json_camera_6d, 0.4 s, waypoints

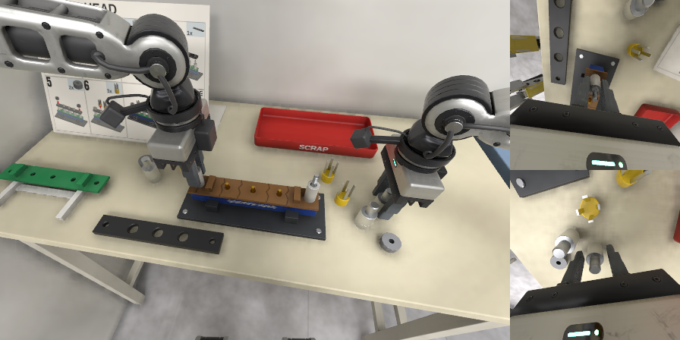R 242 61 439, 0 65 76, 16 -75 64, 42. L -105 7 412, 0 65 76, 15 -75 64, 19. Base. Head 1 49. Camera 1250, 0 -65 -76
{"right": {"position": [0.242, 0.061, 0.439], "rotation": [-0.987, -0.121, 0.102, 0.158, -0.748, 0.644], "gripper": 0.042}, "left": {"position": [-0.105, 0.007, 0.412], "rotation": [-0.988, -0.117, 0.101, 0.155, -0.750, 0.643], "gripper": 0.019}, "base": [0.000, 0.000, 0.000], "head": [0.014, 0.857]}

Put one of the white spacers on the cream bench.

{"right": {"position": [0.243, 0.045, 0.421], "rotation": [-0.987, -0.121, 0.102, 0.158, -0.749, 0.644], "gripper": 0.042}, "left": {"position": [-0.104, -0.018, 0.383], "rotation": [-0.988, -0.116, 0.102, 0.155, -0.749, 0.644], "gripper": 0.000}, "base": [0.000, 0.000, 0.000], "head": [0.014, 0.857]}
